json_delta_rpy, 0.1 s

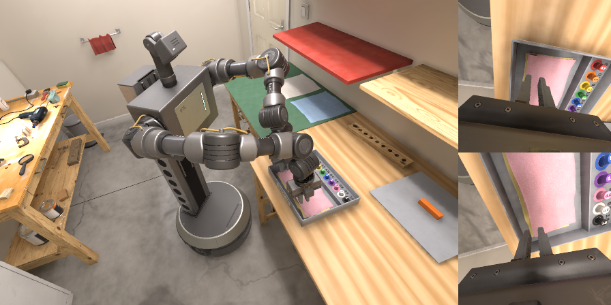R 649 -127 79, 6 5 -100, 75 66 8, 15. L 536 0 79, 6 5 -100, 74 67 7, 15. Base. Camera 722 -647 860, -41 59 -70, 89 44 -16

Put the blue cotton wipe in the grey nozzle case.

{"right": {"position": {"x": -5.7, "y": 2.4, "z": 5.3}, "rotation": {"roll": -0.2, "pitch": 0.4, "yaw": -3.0}}, "left": {"position": {"x": 1.9, "y": 8.6, "z": 5.0}, "rotation": {"roll": 0.1, "pitch": 0.2, "yaw": -3.1}}}
